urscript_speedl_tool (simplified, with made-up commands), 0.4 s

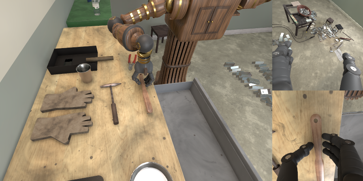R 42 552 541, 0 100 -1, 99 0 17, 22, tips 0 -20 144, 23 19 146, 0 20 146, -23 20 146. L 1126 161 691, 64 63 -45, -47 -15 -87, 126, tips 0 76 145, 23 -74 147, 0 -74 147, -23 -74 147. Camera 745, 1 76 65, 100 -1 0

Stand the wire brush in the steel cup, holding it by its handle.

right: speedl(in_tool([0.004, -0.002, 0.000, 0.00, 0.00, 0.00]), a=5)
right: rq_move(230)
right: set_thumb([0.000, 0.008, 0.000])
right: set_index([0.000, -0.012, 0.001])
right: set_middle([0.000, -0.018, 0.002])
right: set_ring([0.000, -0.013, -0.001])
left: speedl(in_tool([-0.001, 0.003, 0.000, 0.00, 0.00, 0.00]), a=5)
left: rq_move(0)
left: set_thumb([0.000, 0.000, 0.000])
left: set_index([0.000, 0.000, 0.000])
left: set_middle([0.000, 0.000, 0.000])
left: set_ring([0.000, 0.000, 0.000])
